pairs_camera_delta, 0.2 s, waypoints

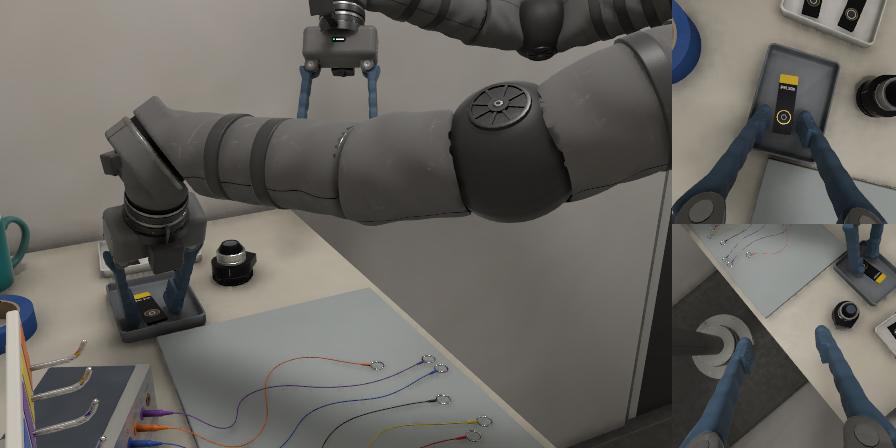R 0 -105 906, -4 98 -17, -99 -2 13, 80. L -221 96 819, -22 67 71, 86 -22 47, 34. Camera 415, -3 -93 -38

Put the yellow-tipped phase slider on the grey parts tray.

L: position x=+0 y=-4 z=-1 rotation rx=+0.0 ry=-0.1 rz=+0.1
